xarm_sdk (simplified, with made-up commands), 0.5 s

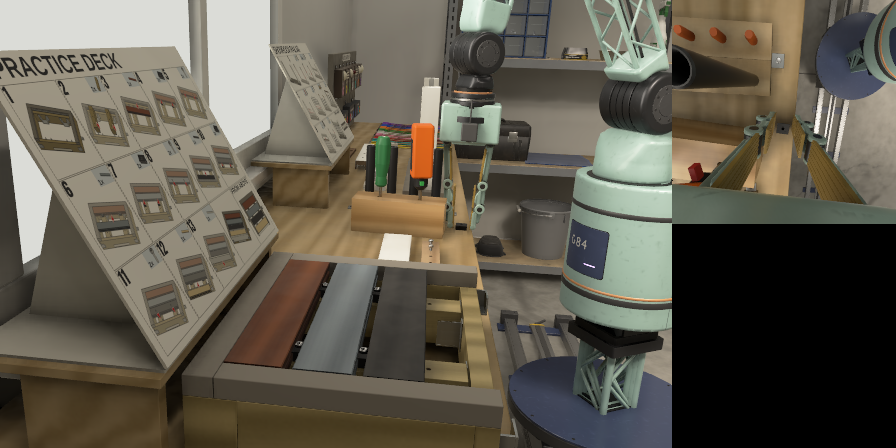R 493 6 26, 0 0 -100, -83 56 0, 33. Base. Camera 1232 1142 388, -35 -89 -28, -93 36 3
arm.set_servo_cartesian([493.1, 6.5, 26.4, -179.9, 0.4, -123.7])
arm.set_gripper_position(161)
base.move(0.0, 0.0, 0.0)

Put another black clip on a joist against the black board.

arm.set_servo_cartesian([493.2, 6.6, 26.2, -179.9, 0.4, -123.7])
arm.set_gripper_position(1)
base.move(-0.1, -0.1, 0.0)
